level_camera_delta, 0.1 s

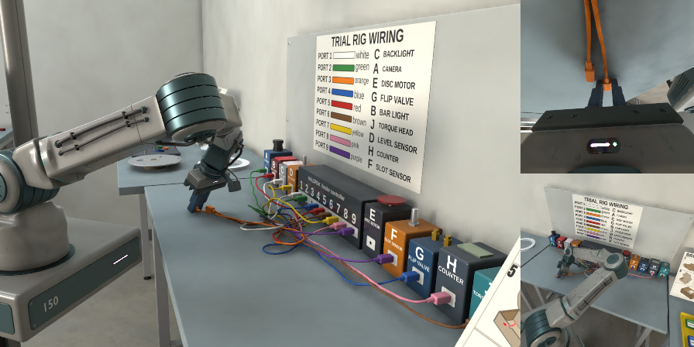R -171 371 1137, -39 87 30, -62 -1 -79, 15. Base. Camera 1237, 0 24 97, 100 0 0

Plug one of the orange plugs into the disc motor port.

R495477493500500500485 B500500500
